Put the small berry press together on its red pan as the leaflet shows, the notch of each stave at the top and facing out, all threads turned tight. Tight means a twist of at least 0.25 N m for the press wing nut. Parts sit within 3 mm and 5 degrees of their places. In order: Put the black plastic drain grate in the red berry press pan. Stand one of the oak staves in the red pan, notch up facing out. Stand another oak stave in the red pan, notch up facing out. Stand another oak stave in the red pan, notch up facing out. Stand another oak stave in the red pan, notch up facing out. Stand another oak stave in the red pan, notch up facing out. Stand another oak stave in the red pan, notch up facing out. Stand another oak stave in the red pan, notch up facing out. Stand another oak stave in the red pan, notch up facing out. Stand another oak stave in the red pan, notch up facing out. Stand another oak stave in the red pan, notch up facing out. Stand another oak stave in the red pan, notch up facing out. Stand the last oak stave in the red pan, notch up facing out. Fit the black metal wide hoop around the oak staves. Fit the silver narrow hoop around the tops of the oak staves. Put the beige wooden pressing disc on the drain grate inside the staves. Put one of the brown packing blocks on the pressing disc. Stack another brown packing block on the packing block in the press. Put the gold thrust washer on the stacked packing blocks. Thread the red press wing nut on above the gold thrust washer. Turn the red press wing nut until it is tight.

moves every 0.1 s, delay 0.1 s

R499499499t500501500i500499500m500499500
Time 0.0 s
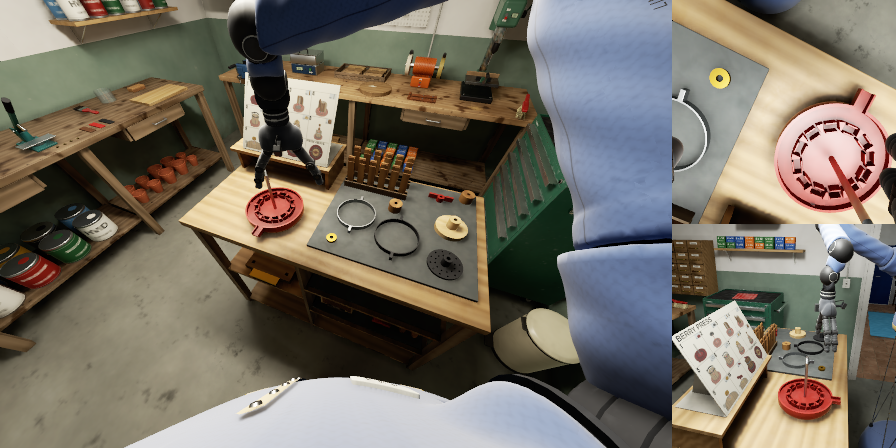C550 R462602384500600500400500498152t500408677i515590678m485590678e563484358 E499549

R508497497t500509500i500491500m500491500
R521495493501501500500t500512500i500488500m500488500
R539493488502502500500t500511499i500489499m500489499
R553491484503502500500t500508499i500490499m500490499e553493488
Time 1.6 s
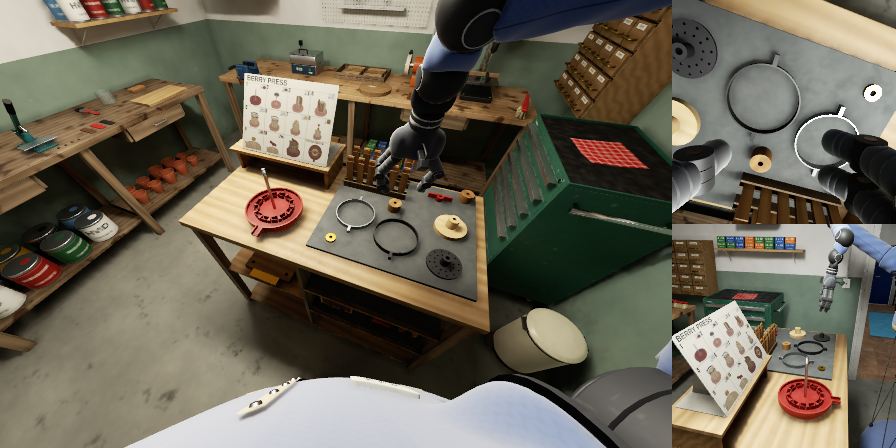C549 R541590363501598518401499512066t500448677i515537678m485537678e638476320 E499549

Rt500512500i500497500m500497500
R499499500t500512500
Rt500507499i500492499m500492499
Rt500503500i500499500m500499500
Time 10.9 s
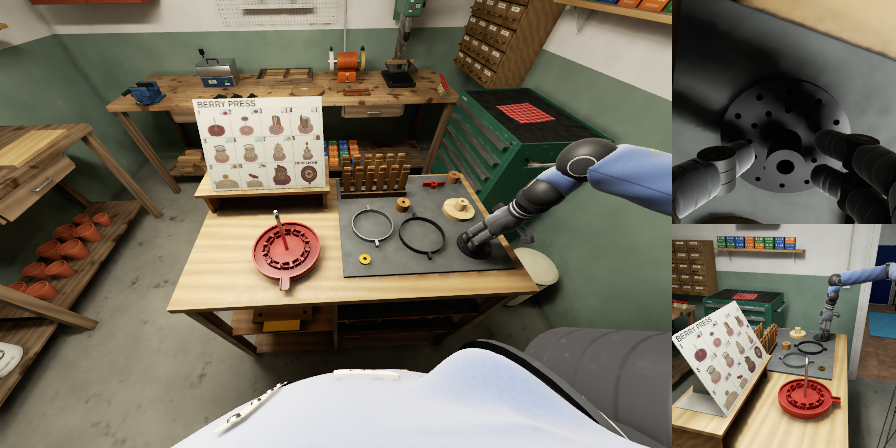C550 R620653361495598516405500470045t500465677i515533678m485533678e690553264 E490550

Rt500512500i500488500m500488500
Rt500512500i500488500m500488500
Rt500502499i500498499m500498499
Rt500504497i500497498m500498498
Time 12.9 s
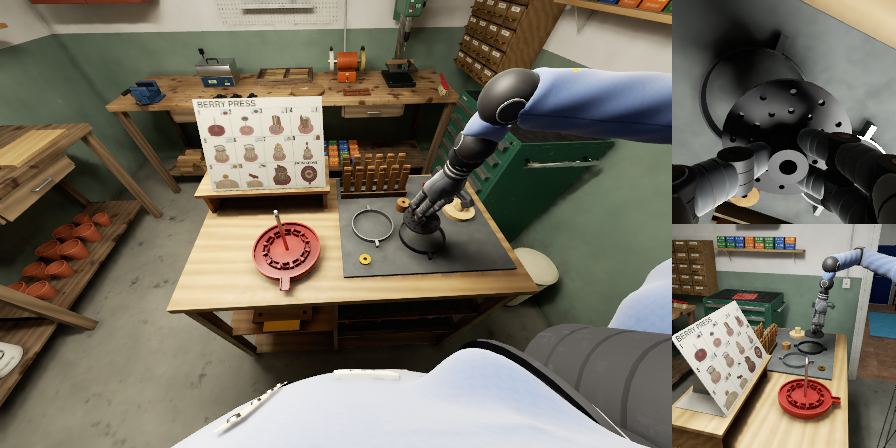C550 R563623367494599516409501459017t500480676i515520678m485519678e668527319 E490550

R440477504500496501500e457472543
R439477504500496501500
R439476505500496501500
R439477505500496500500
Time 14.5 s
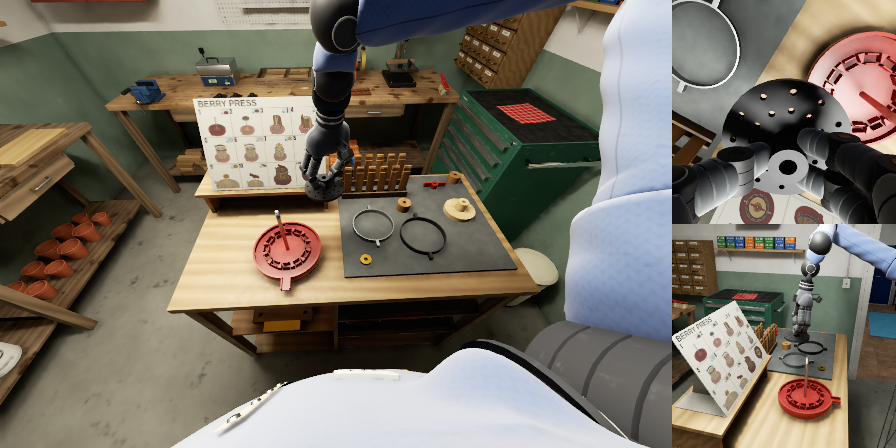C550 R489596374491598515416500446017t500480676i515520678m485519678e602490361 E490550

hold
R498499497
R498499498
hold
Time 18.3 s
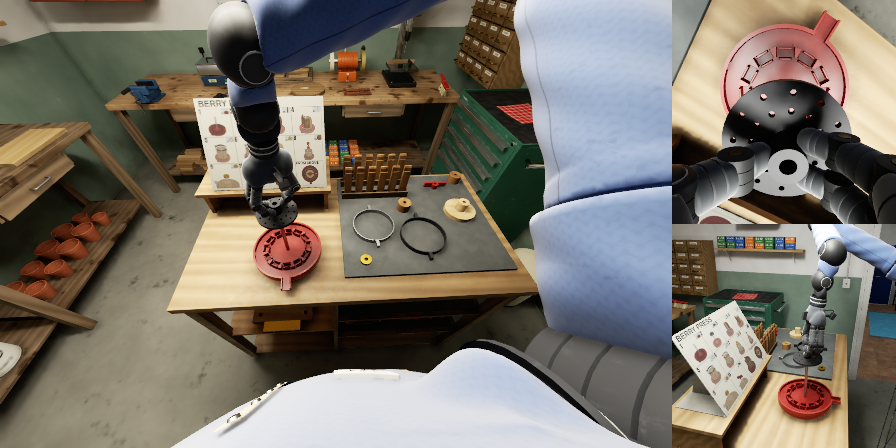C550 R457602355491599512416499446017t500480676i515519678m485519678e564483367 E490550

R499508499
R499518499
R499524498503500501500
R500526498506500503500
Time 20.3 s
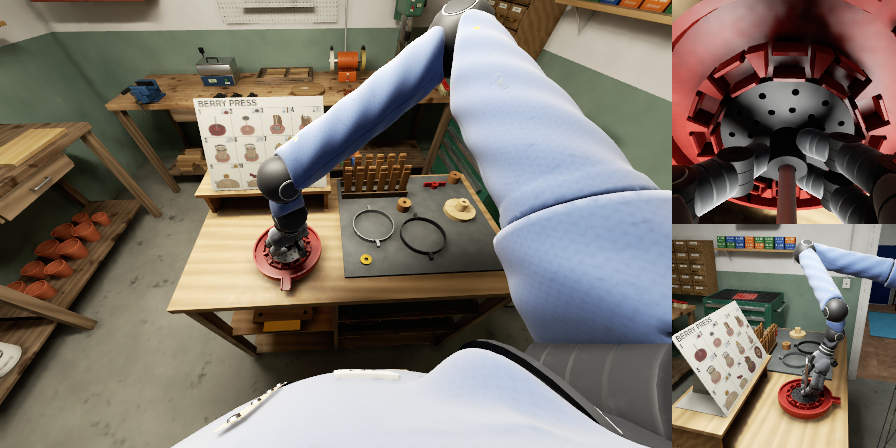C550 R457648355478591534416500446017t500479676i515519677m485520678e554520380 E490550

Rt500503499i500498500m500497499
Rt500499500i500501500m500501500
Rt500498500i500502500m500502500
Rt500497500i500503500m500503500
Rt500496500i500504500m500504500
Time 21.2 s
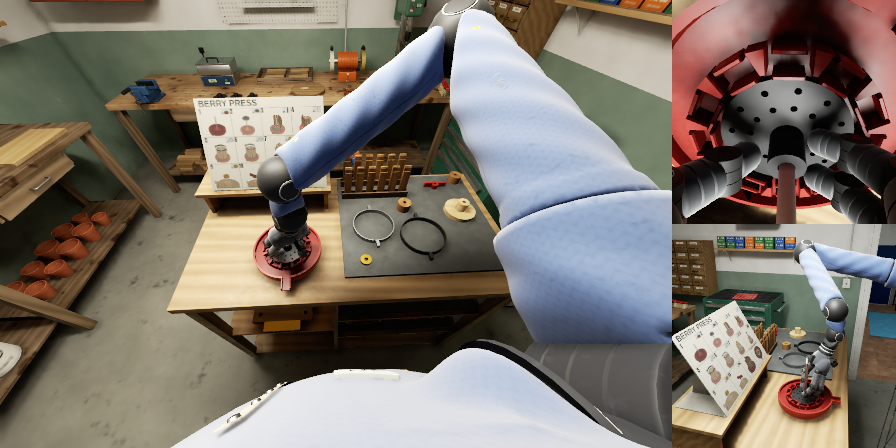C550 R457648355478591535416500446038t500469676i515530677m485529678e554520380 E490550

Ri500499500
hold
R500497498
R502487494
R505475490e505478495
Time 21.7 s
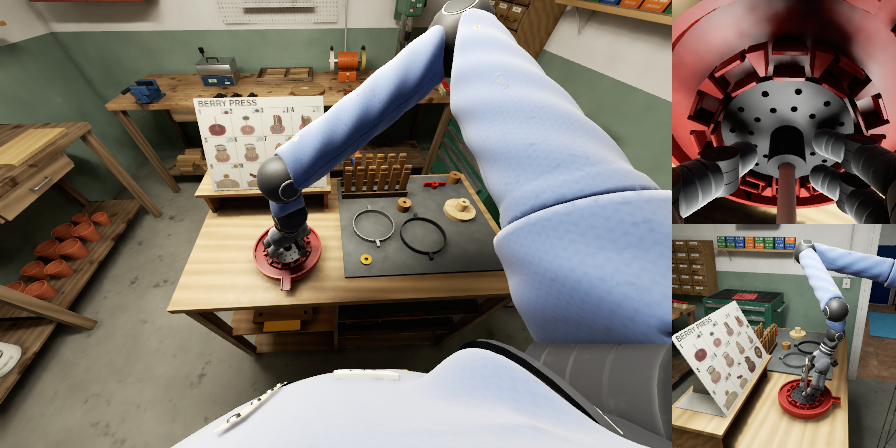C550 R457647355478591535416500446042t500468677i515532678m485532678e554519380 E490550

R509460484e507464491
R513449480e513455487
R521446486500497499500
R530450496499494499500e561466483
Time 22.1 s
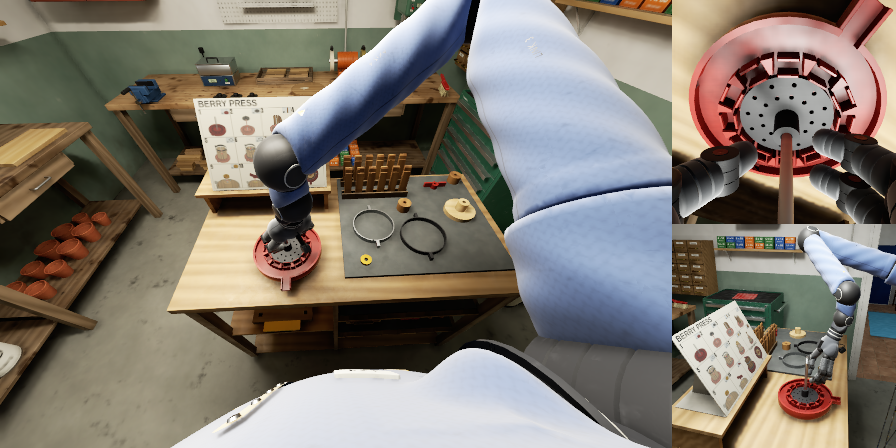C550 R463627348477591535417500445042t500468677i515532678m485532678e560500375 E490550

R536466511499492500500e576479481
R536483522499491500500e582498483
R534494527499491500500
R534496529499491500500
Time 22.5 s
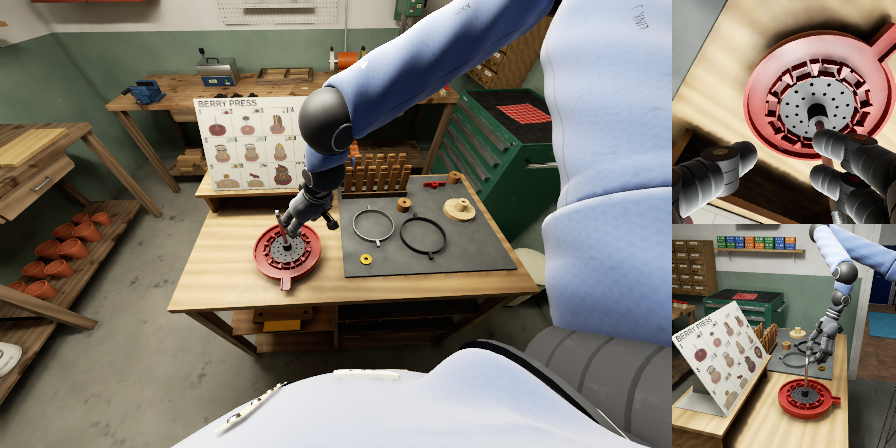C550 R476618355473591531423500436042t500467677i515531678m485532678e583495369 E490550

R535496529500490500500
R536495529500489500500e575522472
R538495531500488499500e571521469
R540495533500487499500e567522466
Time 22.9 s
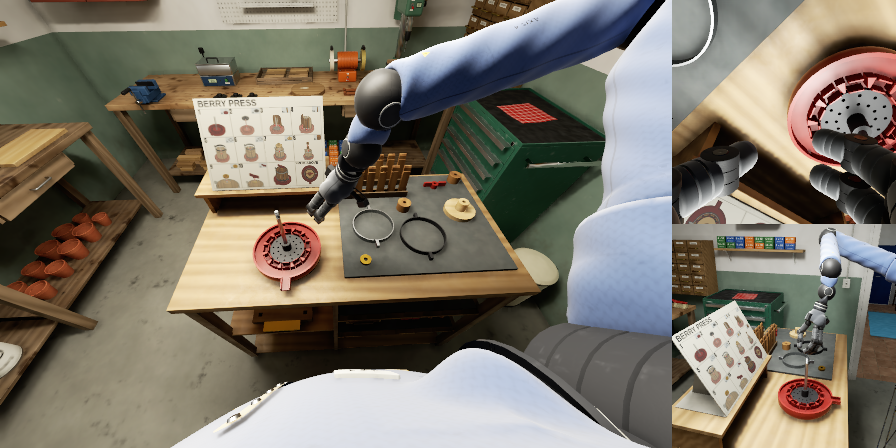C550 R492616367469592526434499425042t500467677i515531678m485532678e616504360 E490550

R544496536499486500500e565523462
R547495540499484500500e558522462
R549495542500483500500e549519464
R549495542500483499500e537514470
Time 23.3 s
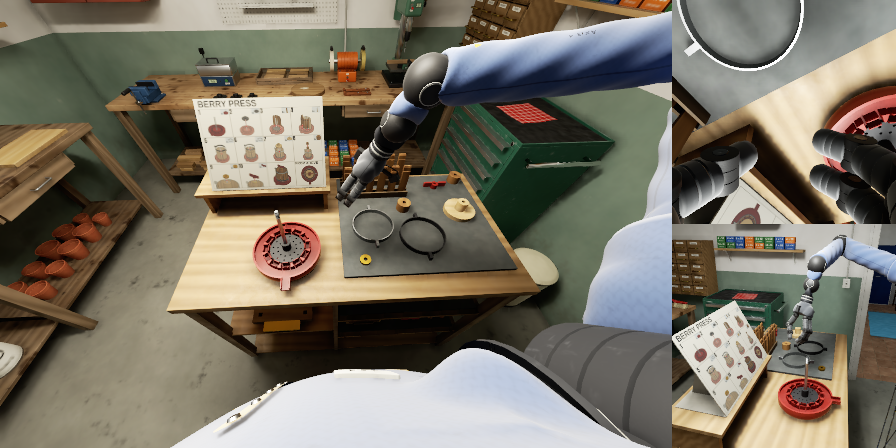C550 R511615383464592517453498412042t500467677i515531678m485532678e641513345 E490550

R549494541500484499500e527510476
R549494541500484499500e519507482
R549495541500484499500e512503488
R549495541500485499500e505500494
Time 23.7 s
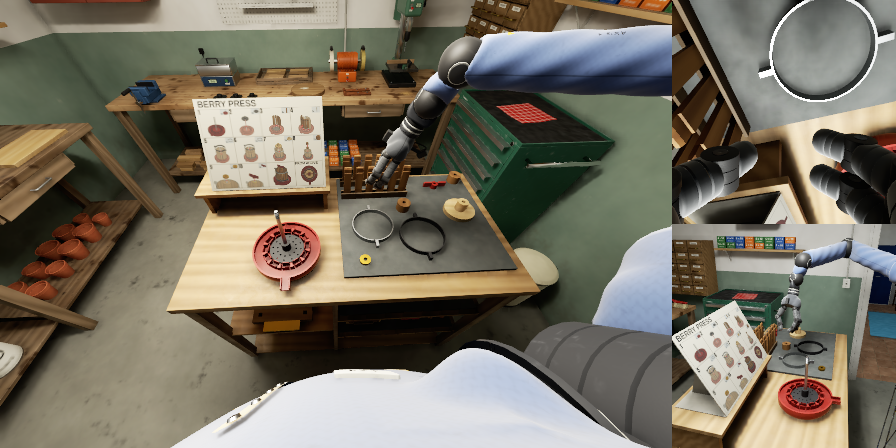C550 R535613403461592506479497402042t500467677i515531678m485532678e654517334 E490550

R549495541500486498500
R548495541500487498500
R547495540501488498500
R545495538501490498500e488491510
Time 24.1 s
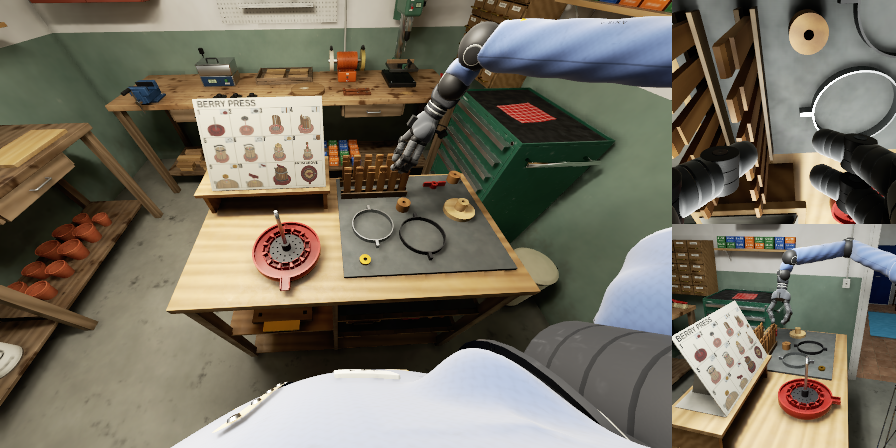C550 R554612419461592498497496400042t500467677i515531678m485532678e654516334 E490550

R534501528500494498500e489494510
R519509516e492501509
R507510505e497505505
R500503501501500499500e498502503
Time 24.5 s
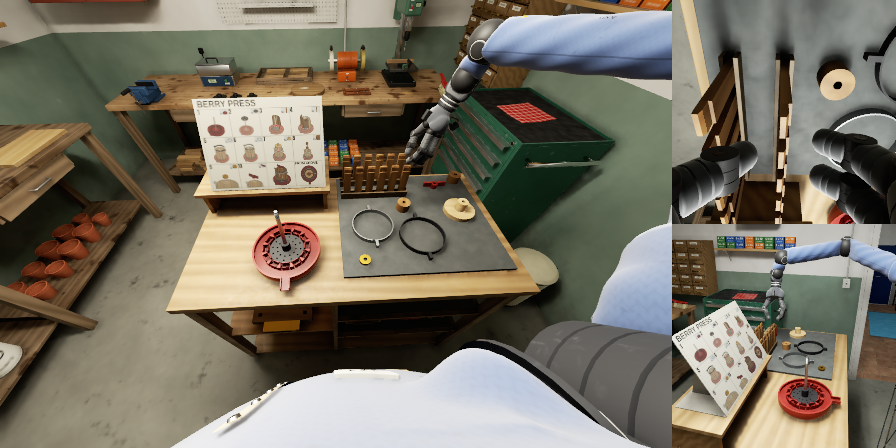C550 R567615429462592494504496400042t500467677i515531678m485532678e650515337 E490550

hold
hold
hold
hold
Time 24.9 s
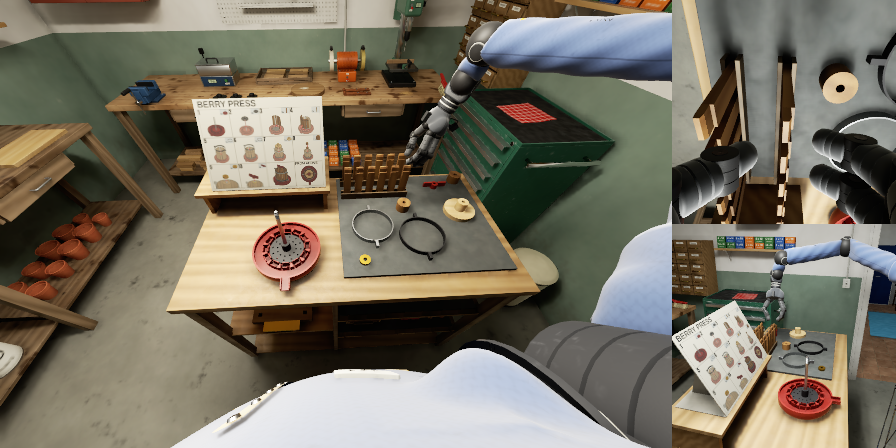C550 R567615430463593495505497400042t500467677i515531678m485532678e650514337 E490550

R499508496t500505500i500495500m500494500
R498518494500499499500m500490500
R499525495t500505500i500495500m500496500
R499525497t500505500i500495500m500496500
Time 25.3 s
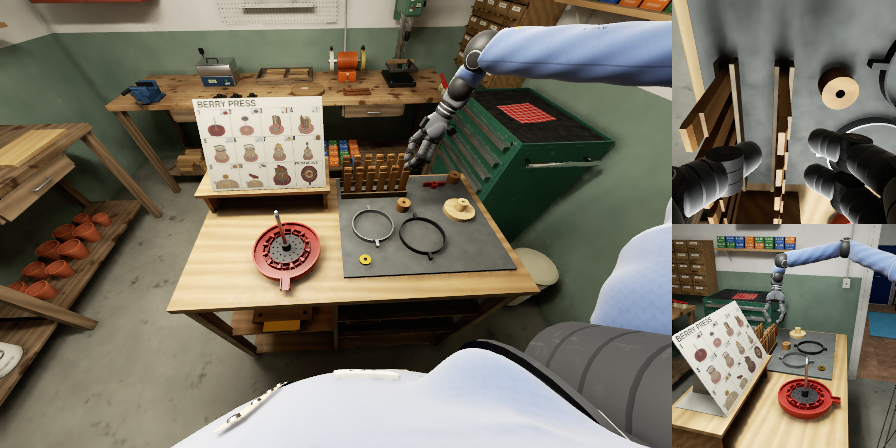C550 R567622428464593495505496400031t500472677i515527678m485525678e650517338 E490550

R499523497t500504500i500495500m500497500
R499519498t500503499i500498500m500497500
R499510499t500501500i500498500
Rt500504499i500498499m500498499
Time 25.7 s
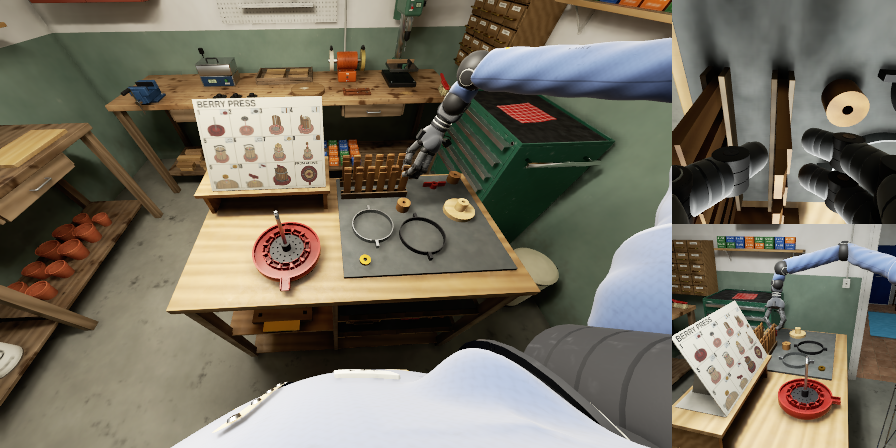C550 R567630428464593494505496400024t500476676i515523678m485523678e650521338 E490550

R499498498t500499500i500500501m500501500
Rt500499500i500499500m500500501
Rt500499501m500500501
hold
Rt500504500i500495500m500494500
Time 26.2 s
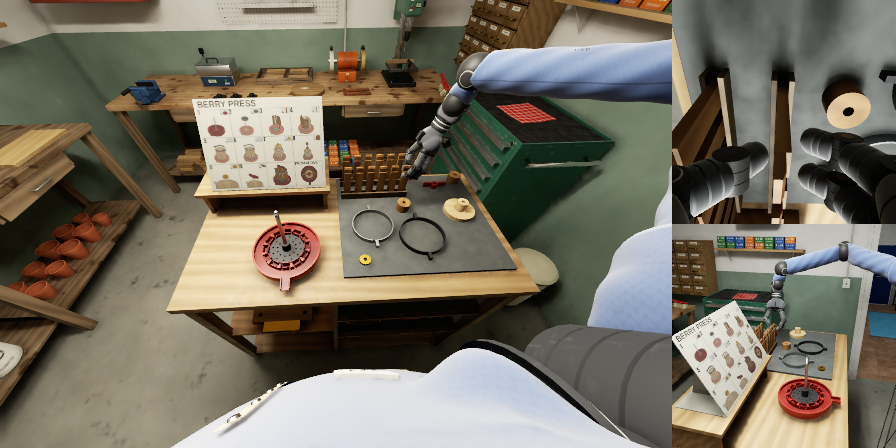C550 R567630428464593495505496400023t500476677i515522678m485522678e651521338 E490550

Rt500505500
Rt500505500i500495500m500494500
Rt500505500i500495500m500494500
Rt500505500i500495500m500494500
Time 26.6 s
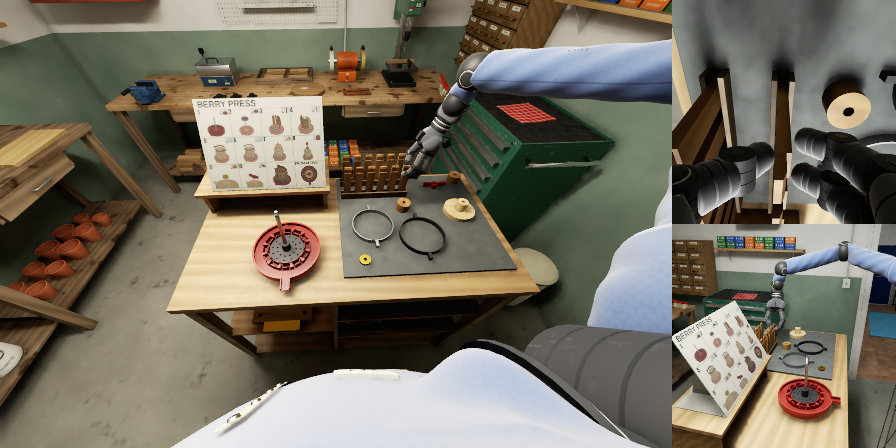C550 R567630428464593495505496400013t500481677i515517678m485516678e651521338 E490550

Rt500505500i500495500m500494500
Rt500502499i500499499m500497499
Rt500507497i500496498m500495497
Rt500511495i500493497m500492496
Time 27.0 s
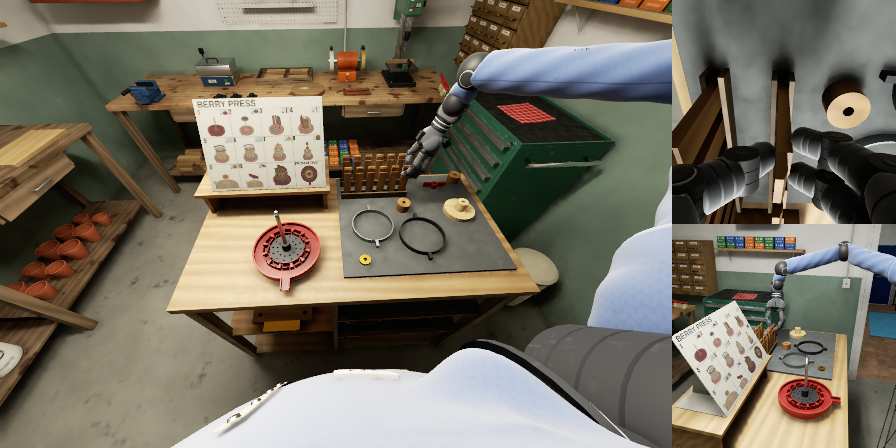C550 R567630428463593495505496400008t500483677i515515678m485514679e651521338 E490550

Rt500512495i500491497m500491496
R499491499t500512495m500490496e498496501
R499478499e498490499
R499461499500498500500e497484498
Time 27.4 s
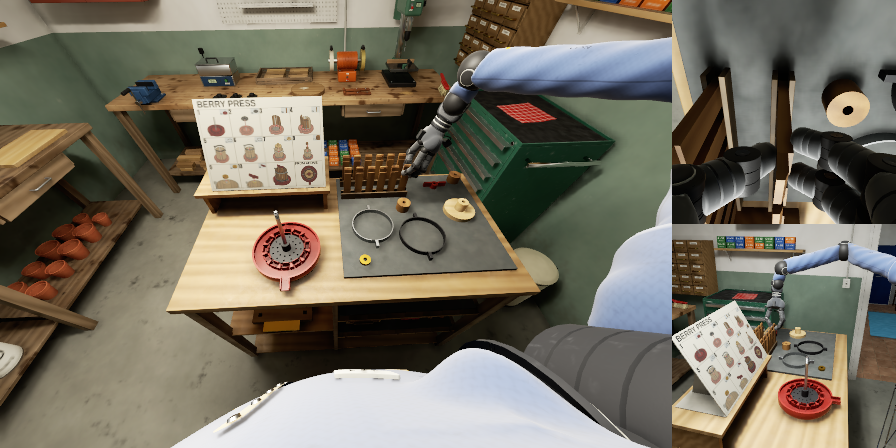C550 R567627428463593495505497400007t500484677i515514678m485513678e651519338 E490550

R499447498500495500500e494478499
R499438499500492500500e489472502
R498434499499488500500e483467505
R497434499499485500500e476463508
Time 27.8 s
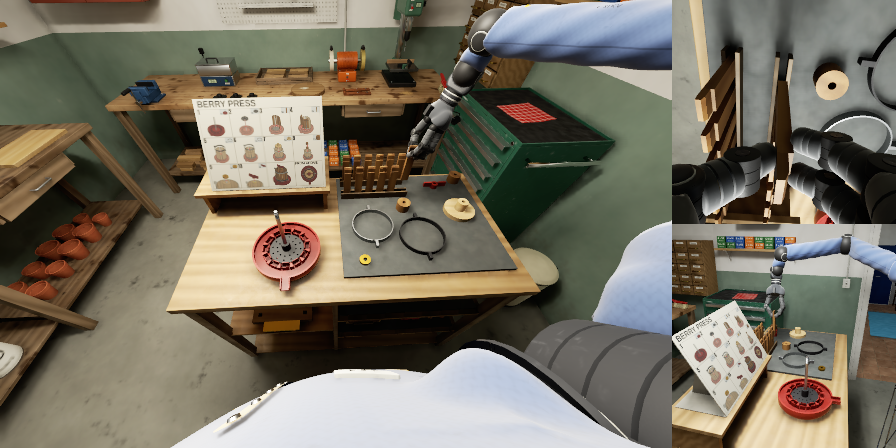C550 R567603428464593491516497401007t500484676i515514678m485513678e648507337 E490550

R495434498500482499500
R485441490500478499500
R470454478499473499500e459456512
R458477469499471499500e458458511
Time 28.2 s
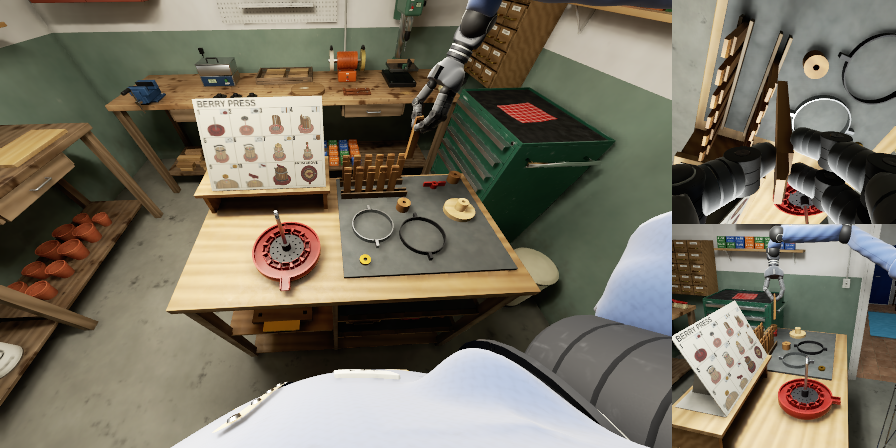C550 R561579424468593481546497411007t500484676i515514678m485513678e636490339 E490550

R451499464499473499500e466474512
R450515461499476500500e475491514
R451521462499478500500
R452522462499479500500
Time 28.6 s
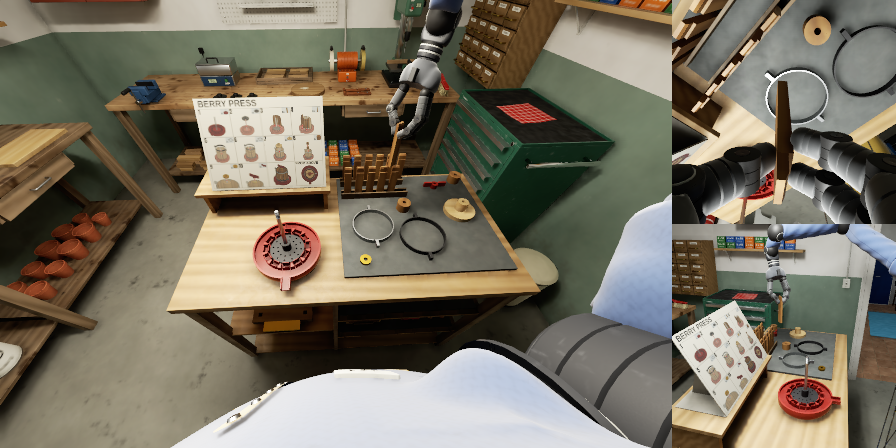C550 R544582410477593472572497431007t500484676i515514678m485513678e627483342 E490550

R450522462500479501500
R450522461500479501500e473501518
R450522461500479501500e468500519
R450521461500480501500e465502520
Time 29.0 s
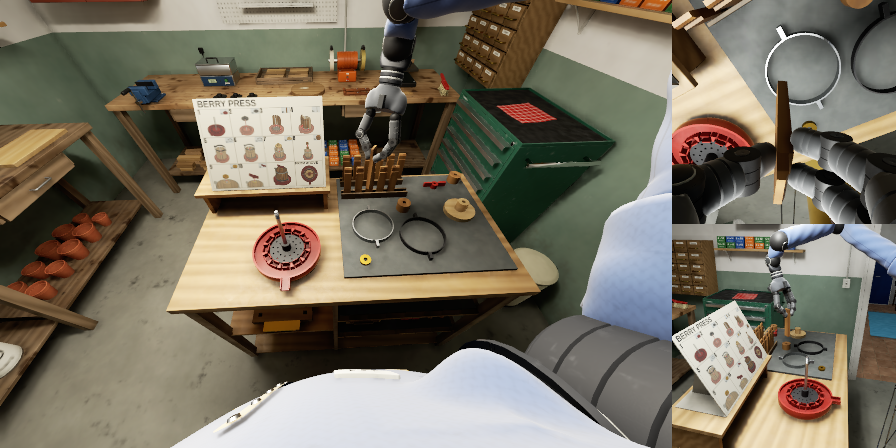C550 R523592394487593466590496457007t500484676i515514678m485513678e616482349 E490550

R451522462500481501500e466510522
R451522462499482501500e464514524
R451523462499483501500e461511522
R450522461500484501500
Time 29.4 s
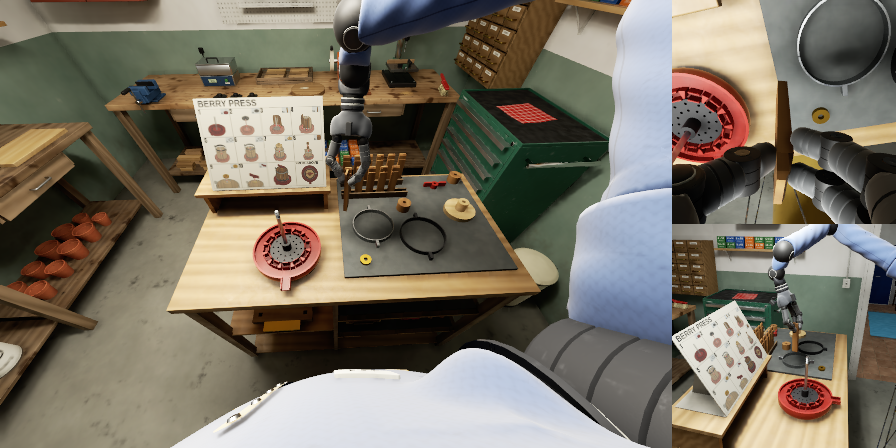C550 R501603377498593463599496487007t500484676i515514678m485513678e596485360 E490550

R451522461500485501500
R452521462500487501500
R453521464500489501500
R461519473500493501500
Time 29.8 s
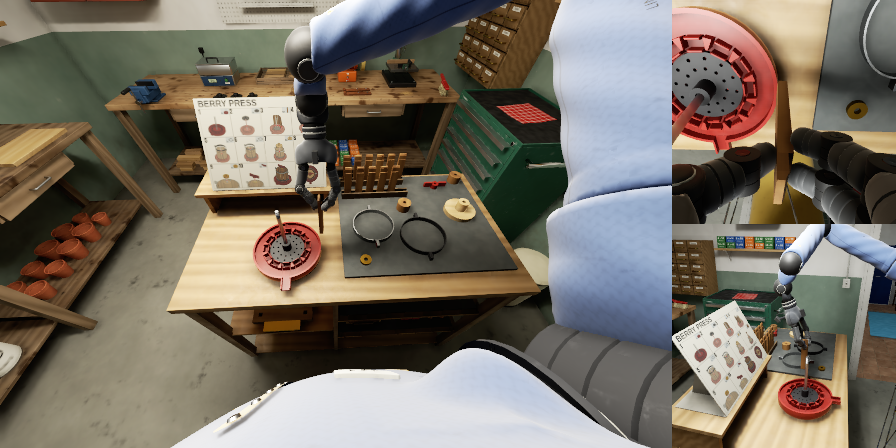C550 R481613361506593463600496507007t500484676i515514678m485513678e575489368 E490550

R472517485e474512509
R485513494i500491496
R494505498
hold
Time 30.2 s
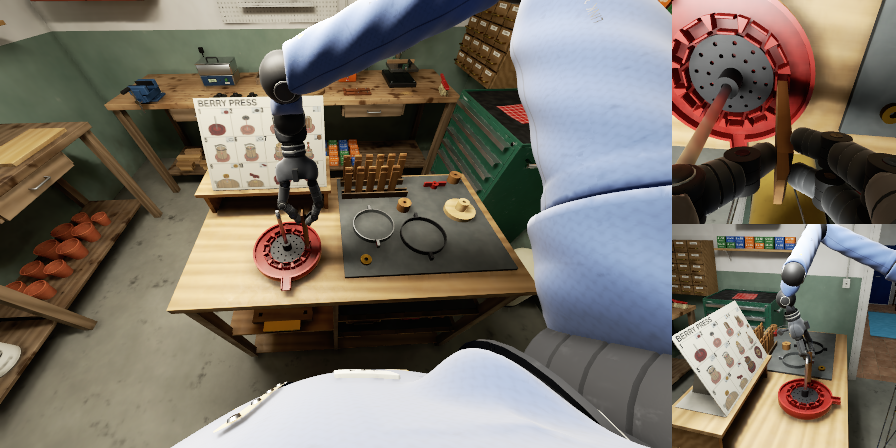C550 R473618357507593463599497510007t500484676i515514678m485513678e568491370 E490550

hold
R499499498
R499500499500499500500
R499501500500497499500
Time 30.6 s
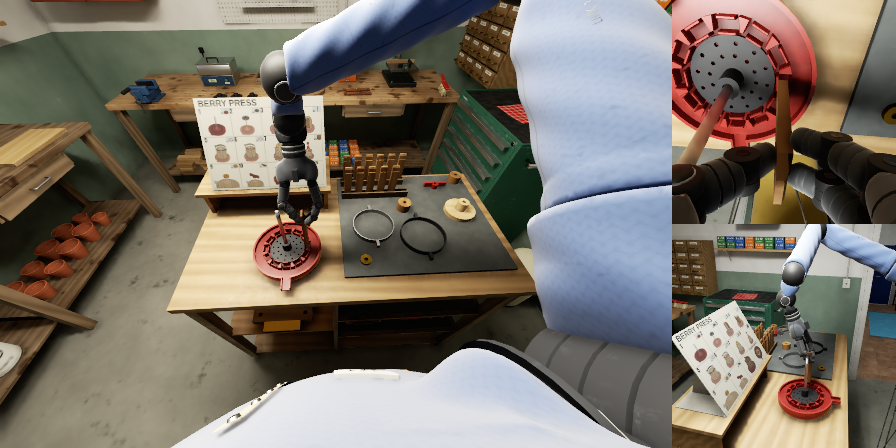C550 R473618358506593463599497510007t500484676i515514678m485513678e568492371 E490550

R499502500500497499500
R499503499
R499504499
R499505499
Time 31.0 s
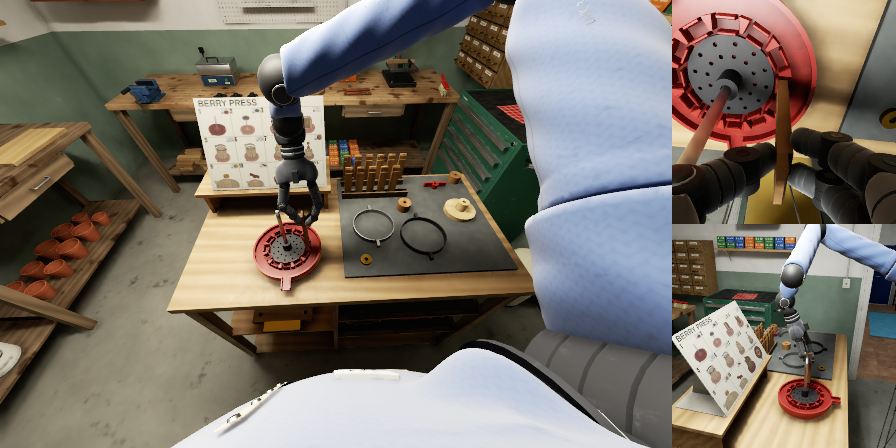C550 R473620358508593463599497512007t500484676i515514678m485513678e566492371 E490550

R499505498
R499505498
R499504499
R499504499
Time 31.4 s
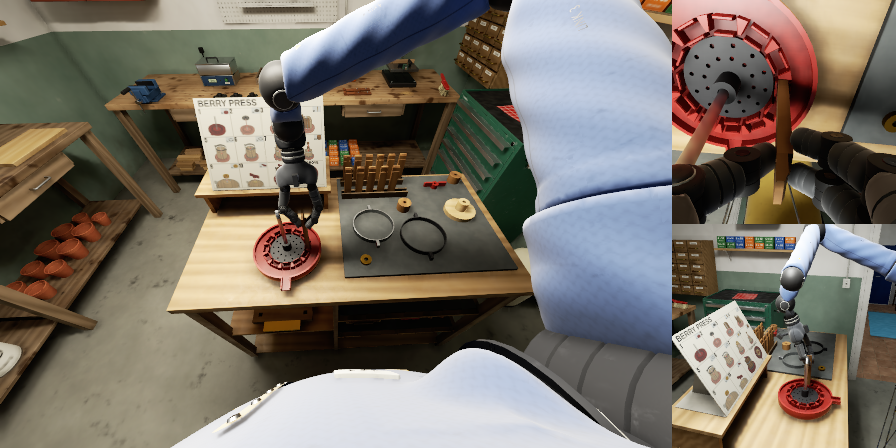C550 R473623358508593463599497512007t500484676i515514678m485513678e565494372 E490550

R498504499
R498505499
R499505499
R499504498
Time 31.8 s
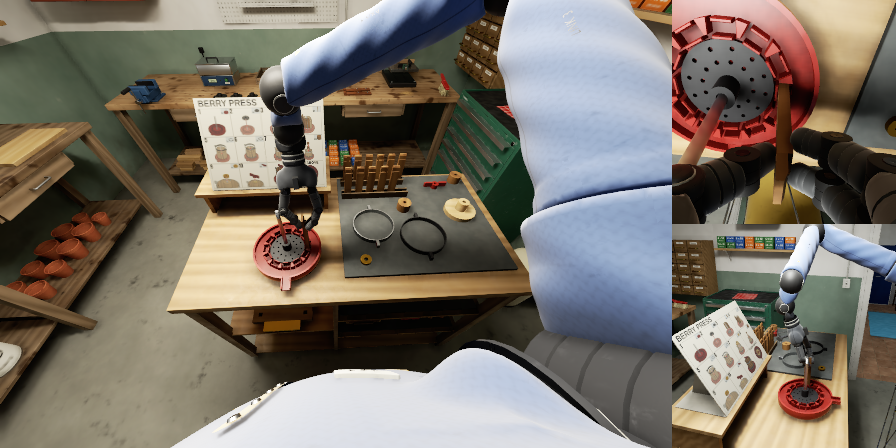C550 R473625358508593463599496512007t500484677i515514678m485513678e565495372 E490550

R499502498
R499499499
hold
hold
hold
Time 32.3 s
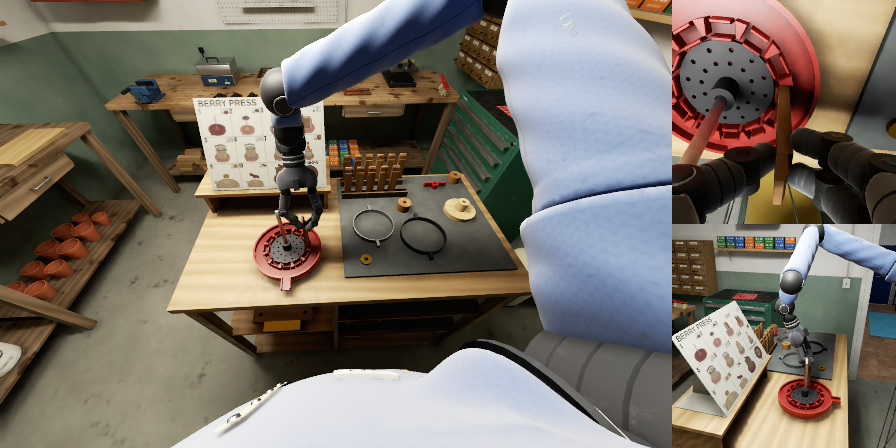C550 R473625358508593463599497512009t500483677i515515678m485514678e565496373 E490550

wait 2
Rt500508497i500494498m500494498
Rt500502499i500498499m500498499
R499498498t500499500i500501500m500501500
Rt500498500i500502500m500502500
R499499499t500497500i500503500m500503500
R499499499t500496500i500504500m500505500
Rt500495500i500505500m500507500
Ri500504500m500505500
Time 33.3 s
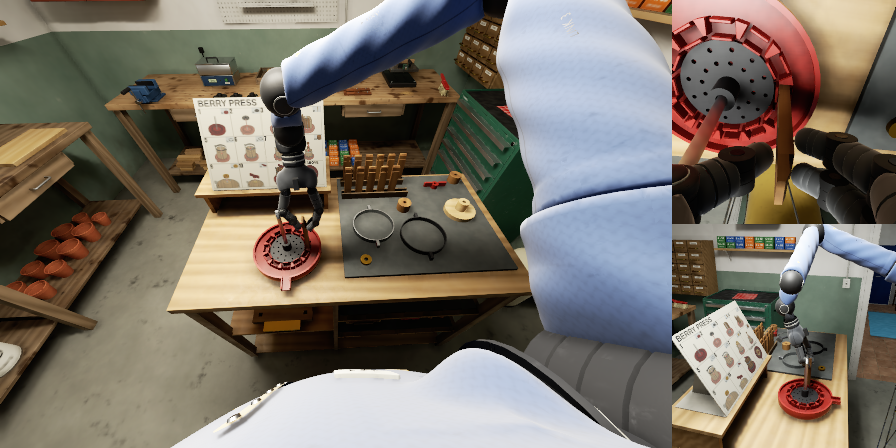C550 R473625358508593463599497512016t500479677i515518678m485518678e565496373 E490550

hold
hold
Ri500501500
hold
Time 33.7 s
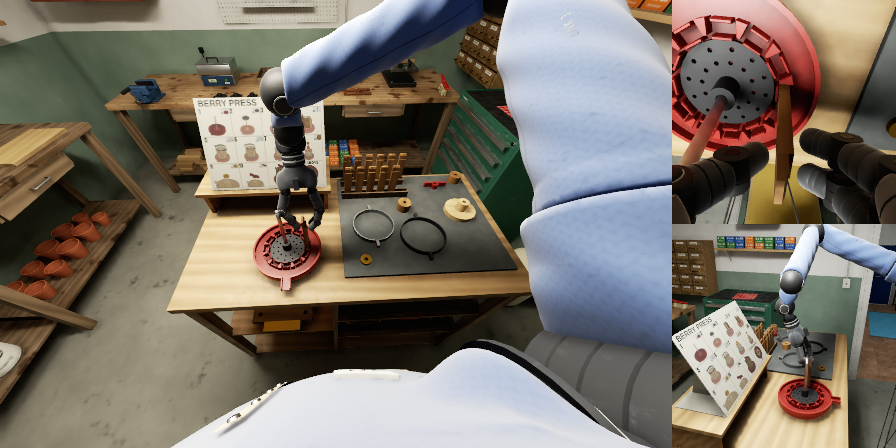C550 R473625358508593463599497512022t500477677i515521678m485522678e565496373 E490550

R499495499
R499484499
R499469499500501499500
R500452499500505499500
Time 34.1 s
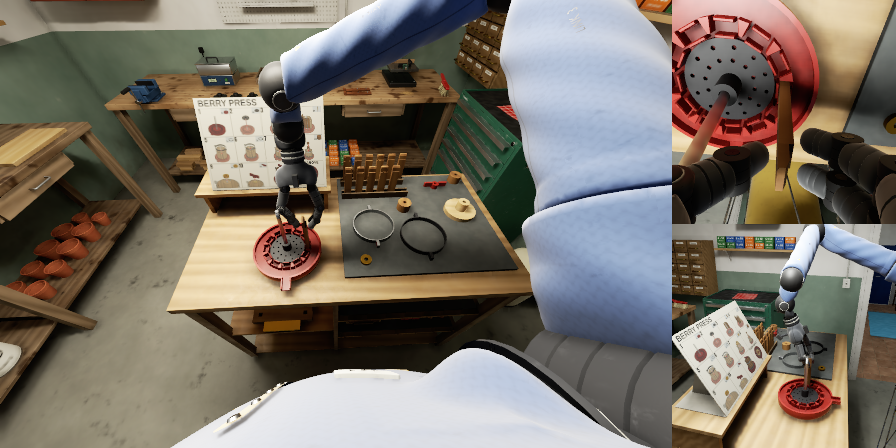C550 R473621358508593463599497512023t500477677i515522678m485522678e565494372 E490550

R504443501500511500500
R518450513500518500500e543483485
R533466526500524500500e555495486
R544485536499526500500e562509488
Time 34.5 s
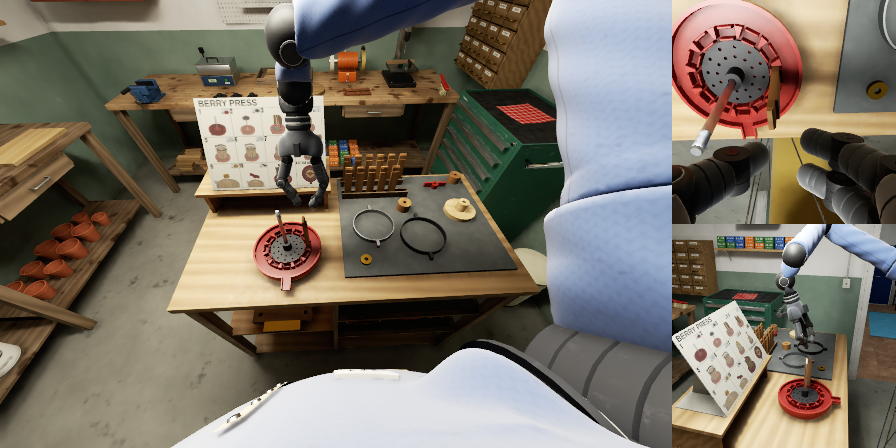C550 R478600362500593463600496492023t500477677i515522678m485522678e577485366 E490550

R549499540499526500500e561518489
R550506541500526499500e558521488
R549505541500527499500e556521486
R549505539500528499500e554521483
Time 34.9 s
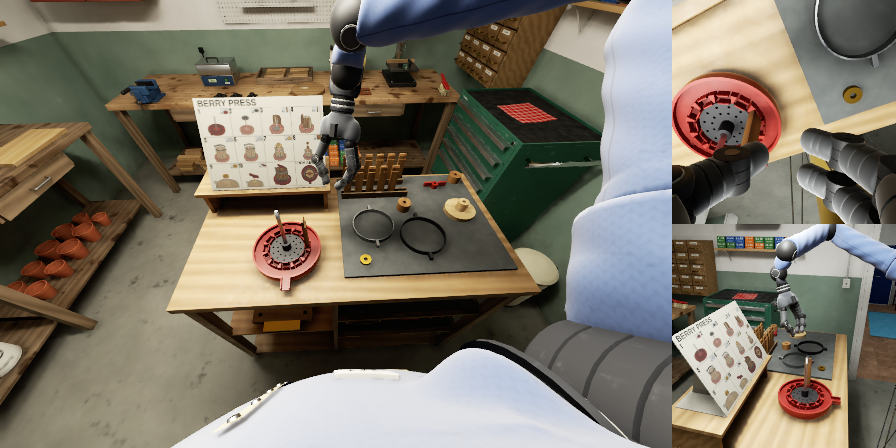C550 R501600382484593466586496450023t500477677i515522678m485522678e609493358 E490550

R550505540501528499500e550521482
R551505540501528499500e547521481
R550505540501528499500e542520481
R550506540501527499500e538520481
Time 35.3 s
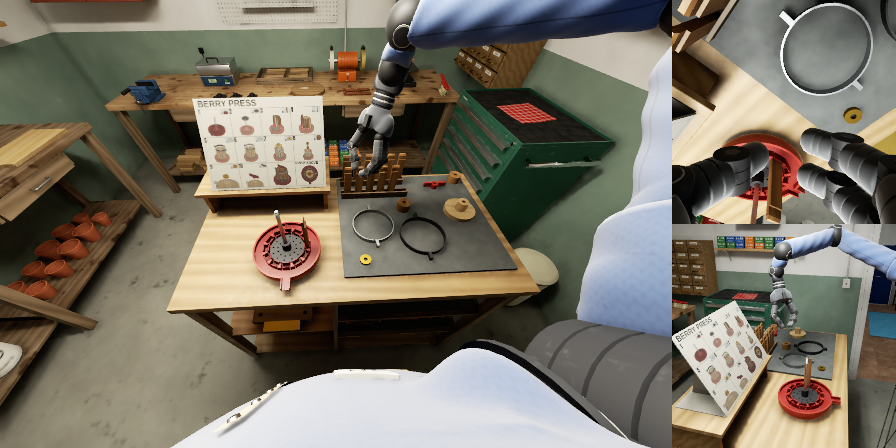C550 R520603397473593474562496422023t500477677i515522678m485522678e625499352 E490550

R549505540501526499500e533519482
R549504540501524500500e527516484
R549506540501523499500e523515486
R546512537501522499500e519518490
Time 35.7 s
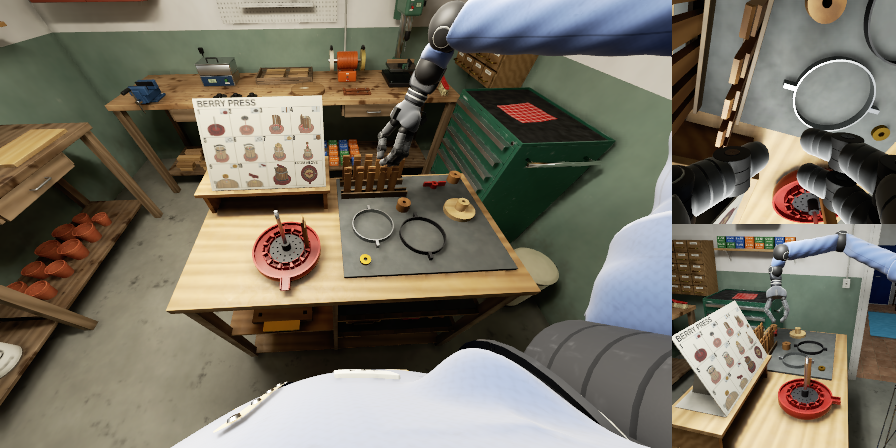C550 R541605415465593485529496404023t500477677i515522678m485522678e639506344 E490550

R540522532501520499500e515521494
R524539520501513500500e508522500
R508550508e503525505
R500544500501501499500
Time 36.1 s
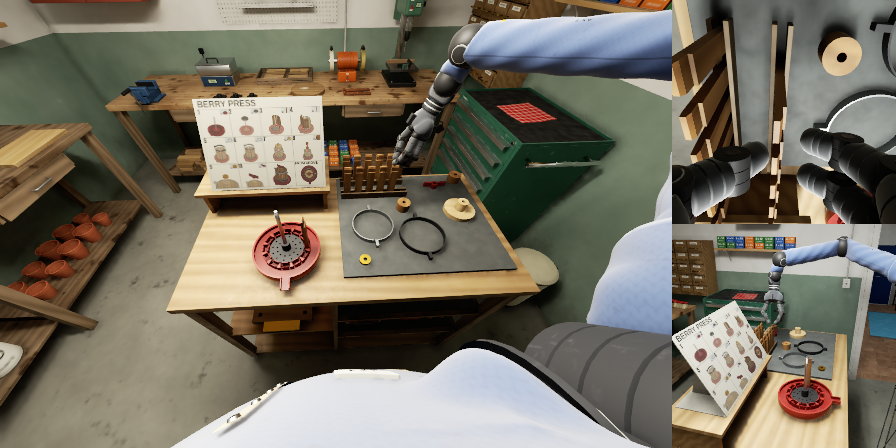C550 R555619427463593493506495400023t500477677i515522678m485522678e646514341 E490550

R498529498
R498513498
R498503498
hold
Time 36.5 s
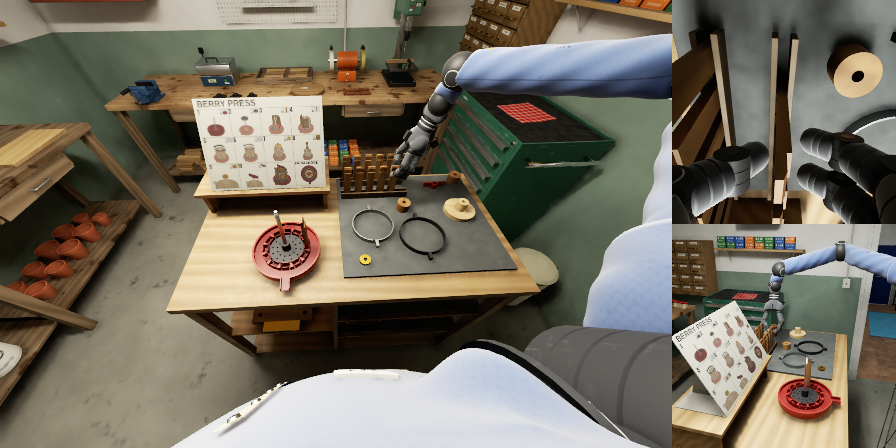C550 R556630427464593494506495400023t500477677i515522678m485522678e646521343 E490550

hold
Rt500505500i500496500m500494500
hold
Rt500505500i500496500m500494500
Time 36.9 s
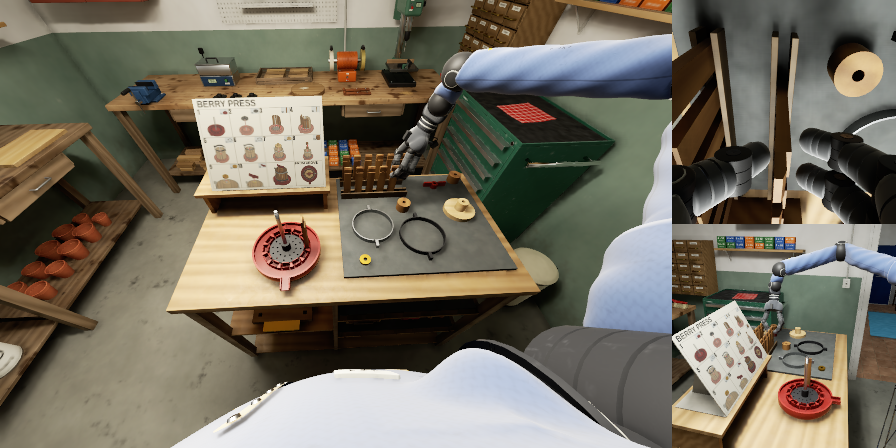C550 R555630427464593494506496400018t500479677i515520678m485519678e646521343 E490550

Rt500505500i500496500m500494500
Rt500505500i500496500m500494500
Rt500501500i500496501m500497500
Ri500495500m500499499
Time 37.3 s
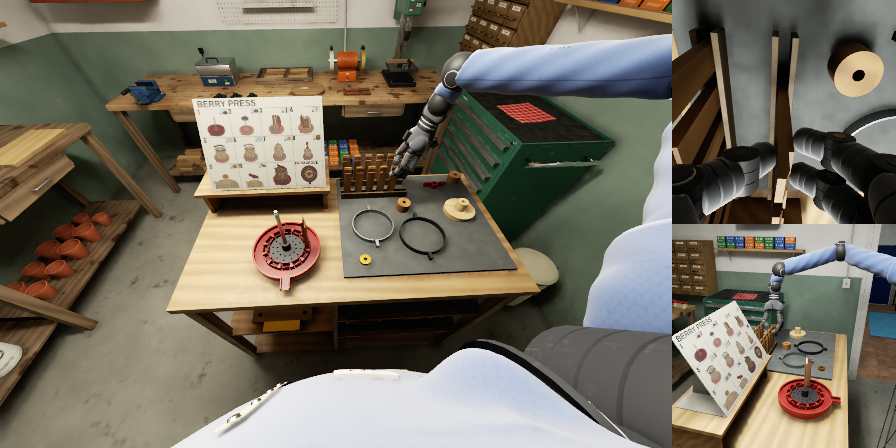C550 R555630427464593494506496400009t500483677i515516678m485514679e646521343 E490550

Rt500504498i500499499m500496498
Rt500510496i500497497m500493497
Rt500514495i500494497m500489496
R499495499t500513495i500492497
